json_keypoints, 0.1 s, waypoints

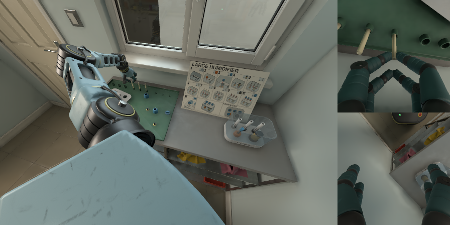R 432 -197 335, 0 0 -100, 0 100 0, 112, tips 19 -66 131, 19 66 131, -19 66 131, -19 -66 131. L 296 806 88, 29 34 -89, -77 63 0, 3, tips 19 10 131, 19 -9 131, -19 -7 131, -19 4 131. Base. Head 54 52. Camera 97 63 604, 36 50 -79, 81 -59 0
{"right": {"points": [431.6, -196.9, 454.7, 431.4, -262.8, 334.7, 431.7, -131.1, 334.7], "thumb": [18.6, -65.9, 131.2], "index": [18.6, 65.7, 131.2], "middle": [-18.6, 65.7, 131.2], "ring": [-18.6, -65.7, 131.2]}, "left": {"points": [261.4, 764.5, 195.3, 287.1, 813.3, 88.1, 305.1, 798.5, 88.2], "thumb": [18.5, 10.1, 130.7], "index": [18.6, -9.3, 130.8], "middle": [-18.6, -7.2, 130.7], "ring": [-18.6, 4.4, 130.6]}, "base": [0.0, 0.0, 0.000], "head": [0.941, 0.907]}

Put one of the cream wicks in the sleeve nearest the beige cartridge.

{"right": {"points": [431.4, -197.1, 454.7, 431.3, -262.9, 334.7, 431.6, -131.2, 334.8]}, "left": {"points": [249.8, 747.5, 254.1, 276.4, 796.3, 147.3, 292.0, 783.3, 147.2], "thumb": [18.5, 5.0, 128.3], "index": [18.6, 1.2, 126.4], "middle": [-18.6, 1.0, 126.6], "ring": [-18.6, -5.1, 125.8]}, "base": [-0.1, 0.1, 0.000], "head": [0.938, 0.907]}
